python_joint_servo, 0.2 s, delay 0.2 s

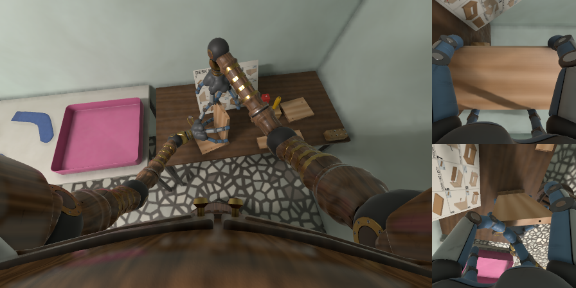R joints 3 37 -38 82 24 -112 -118, 704 7 331, 0 0 -100, -91 40 0, 1, tips 0 -10 162, 116 0 177, 1 11 161, -115 0 177. L joints 45 15 -67 54 128 -56 99, 664 -12 170, 45 -89 0, 63 32 71, 195, tips 0 120 171, 117 4 173, -8 -117 173, -115 -9 173. Torso joints 617. Base. Camera 98 2 1079, 42 1 -91, 2 -100 0
right.servo_j([0.046, 0.651, -0.665, 1.439, 0.415, -1.946, -2.053])
right.gripper.move(0.001)
right.move_thumb(0.000, -0.010, 0.162)
right.move_index(0.116, 0.000, 0.177)
right.move_middle(0.001, 0.011, 0.161)
right.move_ring(-0.115, 0.000, 0.177)
left.servo_j([0.788, 0.257, -1.161, 0.945, 2.229, -0.978, 1.727])
left.gripper.move(0.195)
left.move_thumb(0.000, 0.120, 0.171)
left.move_index(0.117, 0.004, 0.173)
left.move_middle(-0.008, -0.117, 0.173)
left.move_ring(-0.115, -0.009, 0.173)
torso.move(0.617)
base.move(0.000, 0.000, 0.000)

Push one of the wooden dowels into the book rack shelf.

right.servo_j([0.047, 0.643, -0.671, 1.421, 0.408, -1.923, -2.059])
right.gripper.move(0.000)
right.move_thumb(0.000, 0.010, 0.143)
right.move_index(0.115, 0.000, 0.177)
right.move_middle(0.001, -0.018, 0.133)
left.servo_j([0.780, 0.260, -1.159, 0.940, 2.234, -0.977, 1.726])
left.move_thumb(-0.007, 0.089, 0.179)
left.move_index(0.076, -0.024, 0.180)
left.move_middle(0.024, -0.075, 0.179)
left.move_ring(-0.076, 0.025, 0.179)
